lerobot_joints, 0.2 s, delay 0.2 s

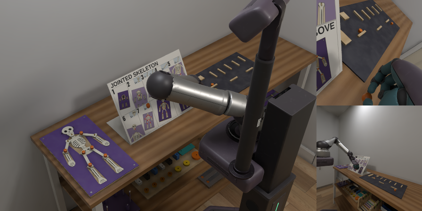R joints -53 67 -63 127 67 20 27, 404 -118 84, 1 0 -100, 19 -98 0, 3, tips 17 33 106, 18 58 108, 6 44 68, -10 41 60, -21 40 54. Torso joints 738. Base. Camera -569 975 1364, 57 -49 -66, -65 -76 0
{"j1.pos": -52.8, "j2.pos": 67.4, "j3.pos": -63.3, "j4.pos": 127.2, "j5.pos": 67.4, "j6.pos": 20.1, "j7.pos": 26.8, "grip.pos": 3, "thumb_x.pos": 17.5, "thumb_y.pos": 32.7, "thumb_z.pos": 106.5, "index_x.pos": 18.3, "index_y.pos": 57.9, "index_z.pos": 108.2, "middle_x.pos": 6.3, "middle_y.pos": 43.6, "middle_z.pos": 67.5, "ring_x.pos": -9.5, "ring_y.pos": 41.2, "ring_z.pos": 60.0, "little_x.pos": -21.1, "little_y.pos": 40.1, "little_z.pos": 54.4, "t1.pos": 737.7, "forward.pos": 0.0, "left.pos": 0.0, "turn_left.pos": 0.0}

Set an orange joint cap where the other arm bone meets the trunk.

{"j1.pos": -75.3, "j2.pos": 66.4, "j3.pos": -62.7, "j4.pos": 130.5, "j5.pos": 64.6, "j6.pos": 19.6, "j7.pos": 32.2, "grip.pos": 0, "thumb_x.pos": 17.1, "thumb_y.pos": 33.7, "thumb_z.pos": 105.8, "index_x.pos": 18.8, "index_y.pos": 55.0, "index_z.pos": 106.9, "middle_x.pos": 6.3, "middle_y.pos": 43.6, "middle_z.pos": 67.5, "ring_x.pos": -9.6, "ring_y.pos": 41.4, "ring_z.pos": 59.7, "little_x.pos": -20.7, "little_y.pos": 40.1, "little_z.pos": 54.5, "t1.pos": 737.7, "forward.pos": 0.0, "left.pos": -0.2, "turn_left.pos": 0.0}
